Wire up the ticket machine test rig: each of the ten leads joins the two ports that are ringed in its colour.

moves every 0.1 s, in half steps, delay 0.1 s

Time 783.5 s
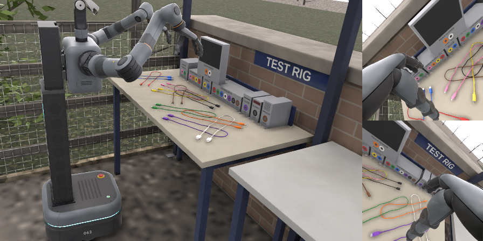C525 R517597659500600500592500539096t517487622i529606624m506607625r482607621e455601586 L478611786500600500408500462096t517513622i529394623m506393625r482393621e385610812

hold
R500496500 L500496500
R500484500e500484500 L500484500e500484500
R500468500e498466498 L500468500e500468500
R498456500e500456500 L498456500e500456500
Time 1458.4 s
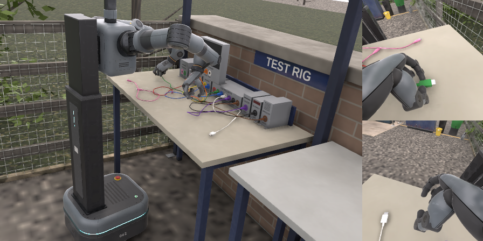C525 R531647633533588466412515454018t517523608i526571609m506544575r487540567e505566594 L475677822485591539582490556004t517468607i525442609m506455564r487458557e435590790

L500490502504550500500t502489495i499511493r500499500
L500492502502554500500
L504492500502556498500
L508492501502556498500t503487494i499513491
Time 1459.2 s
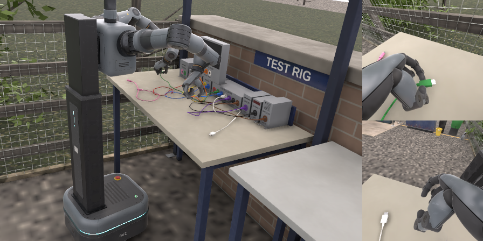C525 R531647633533588466412515454018t517523608i526571609m506544575r487540567e505566594 L480674822520589541597489478004t517468607i525442609m506455564r486457557e430574792

L553496498504550504500
L560498501504546504500
L566500505504540504500t502489495i499511493
L567502511504534502500t502487494i499513492r500500501e528510481
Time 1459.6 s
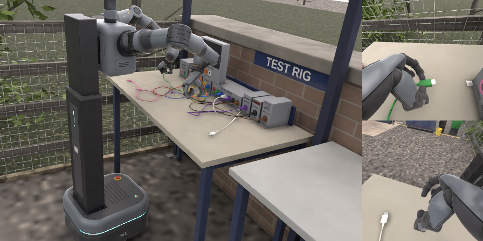C525 R531647633533588466412515454018t517523608i526571609m506544575r487540567e505566594 L493673822531589533583492444004t517468607i525442609m506455563r486457556e434574789

L559506514502526502500t503485493i499515490
L549508515500520502500t503483491i498517488
L537508512500514500500t504481490i499519487
L523506511500508498500t504479488i498520485
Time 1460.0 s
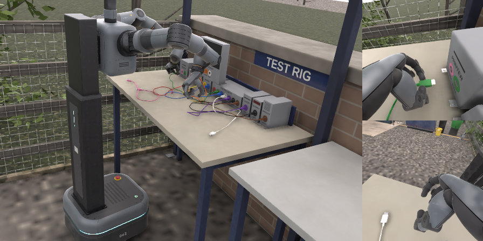C525 R531647633533588466412515454018t517523608i526571609m506544575r487540567e505566594 L504675825534590528572495430003t516468607i525442609m506455563r486457557e438577787

L511502505t504480489i499519486
Lt503484492i499516489r500500499
Lt502489495i499512493m500499499r500499498
Lt502491496i499510494r500500499
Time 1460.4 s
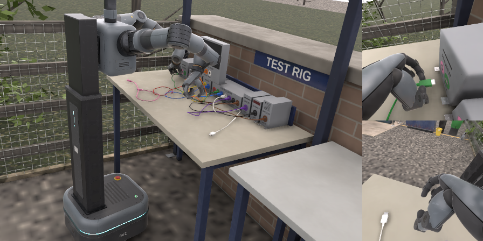C525 R531647633533588466412515454018t517523608i526571609m506544575r487540567e505566594 L508675826536589527569494428003t516468607i525442609m506455563r486457556e439579786

L500500500
Lm500501501
hold
L508502505500500502500
L517502510498500502500
L521502512498500502500
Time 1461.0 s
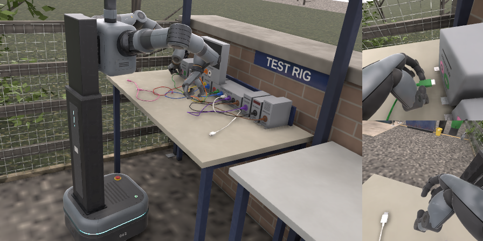C525 R531647633533588466412515454018t517523608i526571609m506544575r487540567e505566594 L509676826535590527569494428003t516468607i525442609m506455563r486457555e440580785

L517502512i499509494r500500501
L511504507t502492497
L507504507
L505504507i499509495
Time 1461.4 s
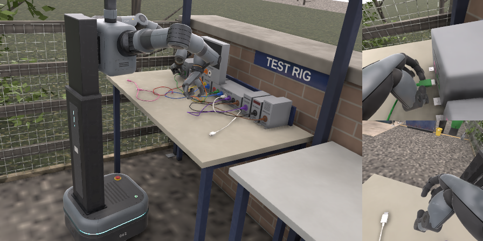C525 R531647633533588466412515454018t517523608i526571609m506544575r487540567e505566594 L512677829535590526569494428004t517469607i525442609m506455563r486457556e442584784

L506504505
L504502502
L504498502t502491496i499510494
L504494500t502489495i499512493
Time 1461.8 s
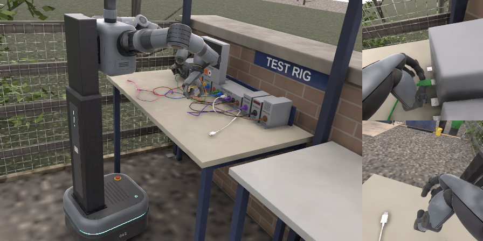C525 R531647633533588466412515454018t517523608i526571609m506544575r487540567e505566594 L513677830535590526569494428004t516468607i525442609m506455563r486457556e443585783

L504494498t503487494i499513491
L504492496t504485493i499515490
L504490498t505483492i499517489
L504492502496500498500t505481491i499518488
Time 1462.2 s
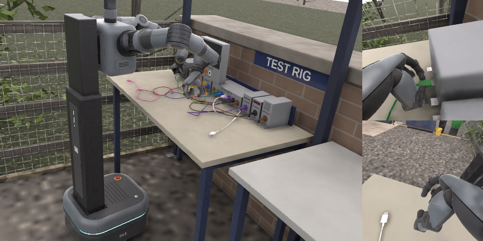C525 R531647633533588466412515454018t517523608i526571609m506544575r487540567e505566594 L514676829535590526569494428003t516468607i525442609m506455563r486457556e443585783

L504496504492500497500
L503502506492500495500i499518487
L503506506494500495500t505482491
L503506506502500500500
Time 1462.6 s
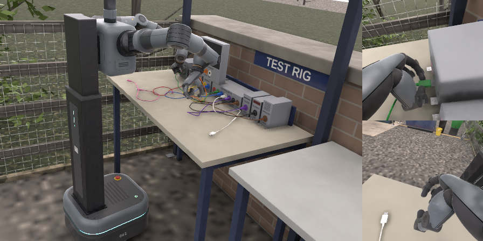C525 R530647633533588466412515454018t517523608i526571609m506544575r487540567e505566594 L514676829537590522569489428003t515468607i525442609m506455563r486457556e441584785

L506506505510500505500
L508504501513500507500
L508502501513500507500
L508498503504500502500
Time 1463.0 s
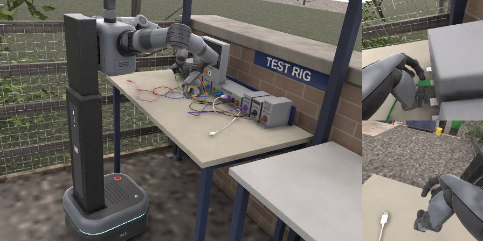C525 R530647633533588466412515454018t517523608i526571609m506544575r487540567e506566594 L514676829534590527569495428003t515468607i525442609m506455563r486457556e443586783

L506496505494500497500
L506496505492500495500
hold
hold
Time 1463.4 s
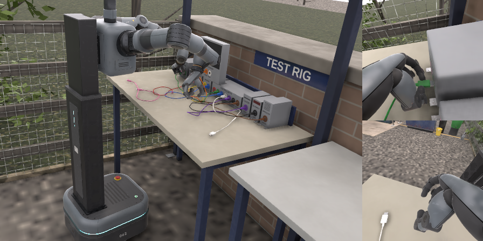C525 R530647633533588466412515454018t517523608i526571609m506544575r487540567e506566594 L514676829535590526569494428003t514468607i525442609m506455563r486457556e443586783

hold
hold
hold
L500500500
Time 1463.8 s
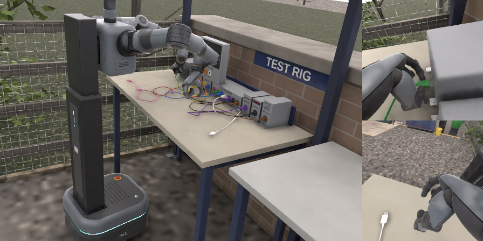C525 R530647633533588466412515454018t517523608i526571609m506544575r487540567e506566594 L514676829535590526569494428003t514468607i525442609m506455563r486457556e443586783

L496500498
L494500501
Lt507486494i499515490
L500498502t506490496i499512493m500499499r500500499
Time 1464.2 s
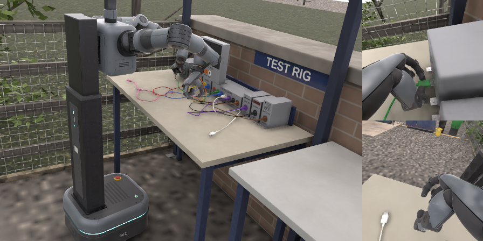C525 R531647633533588466412515454018t517523608i526571609m506544575r487540567e505566594 L514676829535590526569494428003t515468607i525442609m506455563r486457556e442585783

L502498502t505492497i499510494
L502496504t504491496
L503496506t504489495i499512492m500501501
L504496504t504487494i499514491r500500501
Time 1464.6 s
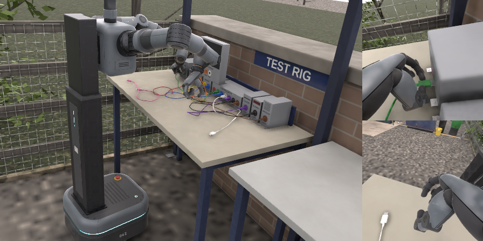C525 R531647633533588466412515454018t517523608i526571609m506544575r487540567e505566594 L514675830535590526569494428004t516468607i525442609m506454562r486457555e442585783

L506498499t505485493i499516489
L506504499t503482492i498518489
L506508499t504480490i499519487
L506508503
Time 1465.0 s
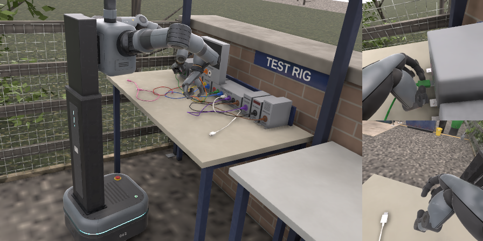C525 R530647633533588466412515454018t517523608i526571609m506544575r487540567e506566594 L514676830535590526569494428003t515468607i525442610m506455563r486457556e443585783

L503504506i498520487
L503498506
L506496505
hold
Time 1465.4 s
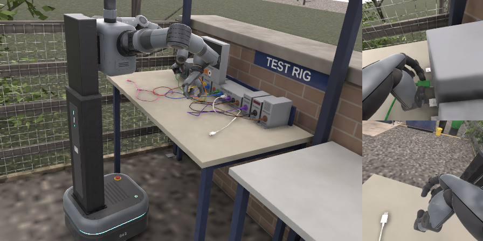C525 R530647633533588466412515454018t517523608i526571609m506544575r487540567e506566594 L514676830535590526569494428002t514468607i525442610m506455563r486457556e443586783

hold
hold
L500498500
L494498497
L494500499
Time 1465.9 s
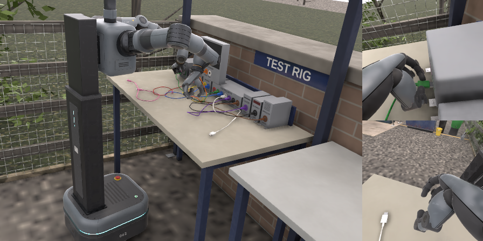C525 R531647633533588466412515454018t517523608i526571609m506544575r487540567e505566594 L514676830535590526569494428002t514468607i525443610m506455563r486457556e443585783

L496500502t505483493i499517489
L498498504t504488495i499513492m500499499r500500499
L500498502t504490496i499511493
L502498502
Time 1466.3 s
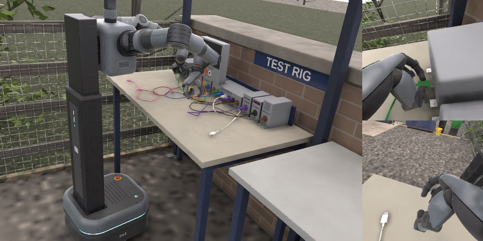C525 R531647633533588466412515454018t517523608i526571609m506544575r487540567e505566594 L514675830535590526569494428003t515468608i525443610m506455563r486457556e442585784

L502496504m500500501
L504496502t504488495i499512493r500500501
L506498499t504486494i499514491
L506504497t504485493i499516490
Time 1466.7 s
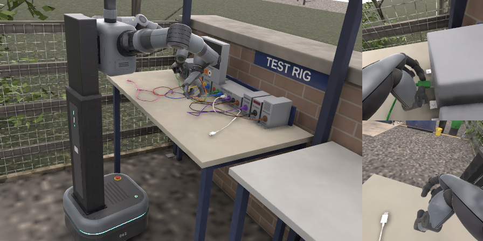C525 R531647633533588466412515454018t517523608i526571609m506544575r487540567e505566594 L514675830535590526569494428003t515468608i525443610m506454563r486457556e442585783

L506508499t505483492i499517489
L504508502t505481491i498519487
L503504506t506479489i498520485
L503500506
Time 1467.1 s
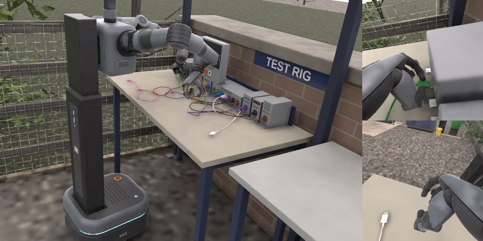C525 R530647633533588466412515454018t517523608i526571609m506544575r487540567e506566594 L514676830535590526569494428003t514468607i525443610m506454563r486457556e443586783

L506496505
hold
hold
hold
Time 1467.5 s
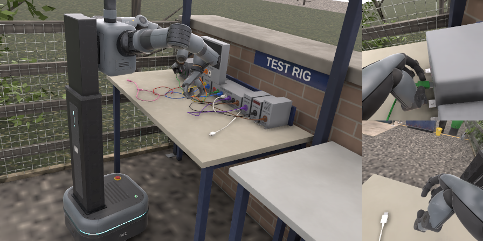C525 R530647633533588466412515454018t517523608i526571609m506544575r487540567e505566594 L514676830534590526569494428003t513468607i525443610m506454563r486457556e443586783

L500500502
L494500499
L490500497
L489500493t506483492i499517489
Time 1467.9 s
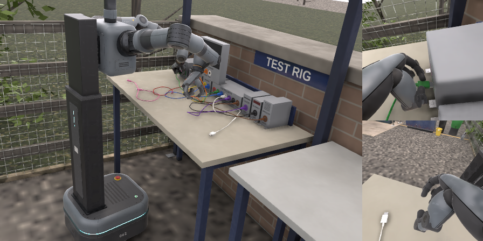C525 R531647633533588466412515454018t517523608i526571609m506544575r487540567e505566594 L514676830535590526569494428003t514468607i525443610m506454563r486457556e442584784

L490498495t505488495i499513492m500500499r500500499
L492498495t504490496i499511493
hold
hold
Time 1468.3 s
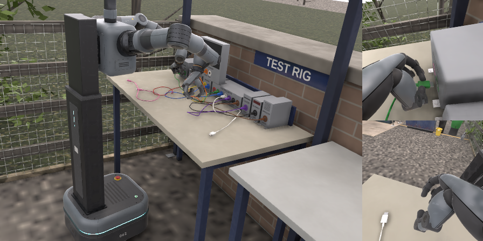C525 R531647633533588466412515454018t517523608i526571609m506544575r487540567e505566594 L512675829535590526569494428003t515468608i525443610m506454563r486457556e441583785

hold
hold
L500500498505502492500
L502500498510502485500t503491496i499510494m500500501r500500501
L502500498510502483500
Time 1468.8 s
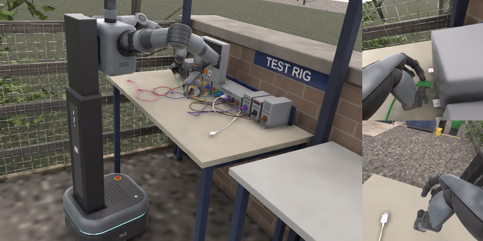C525 R531647633533588466412515454018t517523608i526571609m506544575r487540567e505566594 L512675829538588528568493427003t515468608i525443610m506454562r486457556e441582785

L500500496510504483500
L500500496512504483500t503491497
L502500498510502485500
L500500498505500490500i499509495
